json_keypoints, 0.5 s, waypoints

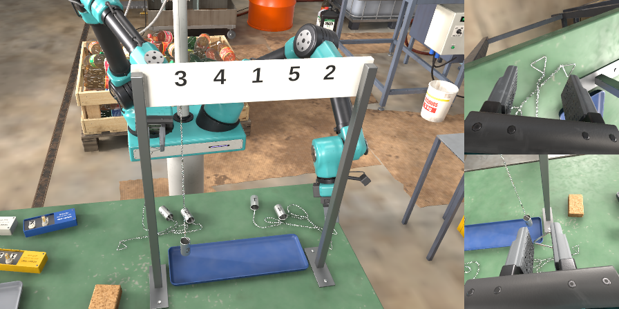R 648 -154 293, 90 -7 -43, -4 -100 7, 26. L 746 336 55, 41 9 -91, 82 -47 33, 60. Camera 1525 -183 910, -78 21 -60, 23 97 4
{"right": {"points": [539.5, -146.3, 344.7, 648.7, -131.7, 291.8, 646.8, -177.2, 295.0]}, "left": {"points": [696.6, 325.8, 164.2, 778.7, 317.6, 68.4, 713.3, 354.9, 42.3]}}

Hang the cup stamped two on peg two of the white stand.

{"right": {"points": [484.3, -130.4, 403.8, 604.9, -114.7, 408.7, 603.3, -155.3, 410.4]}, "left": {"points": [696.6, 325.7, 164.1, 778.7, 317.7, 68.3, 713.4, 355.0, 42.2]}}
